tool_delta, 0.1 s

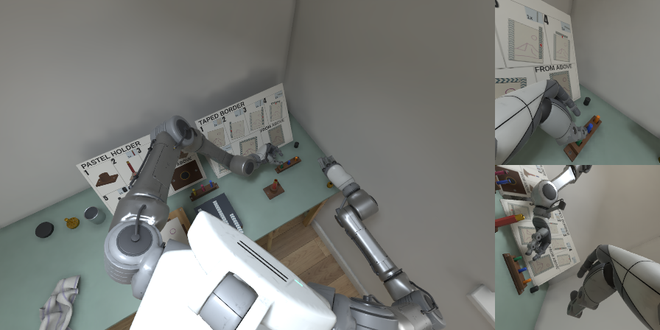R 316 968 527, -3 58 82, -68 -61 40, 16, tips 16 28 122, 17 74 124, 7 47 80, -11 44 71. L 149 1069 610, 76 64 -2, -2 0 -100, 13, tips 15 -29 135, 16 -71 135, 7 -47 80, -11 -44 71. Base. Camera 1139, 0 88 47, 100 0 0

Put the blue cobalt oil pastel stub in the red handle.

R488491502501500505501t500500500i500500500m500500500r500500499 L500500501500500500499t500501500i500499500m500500499r500500499 B500500500
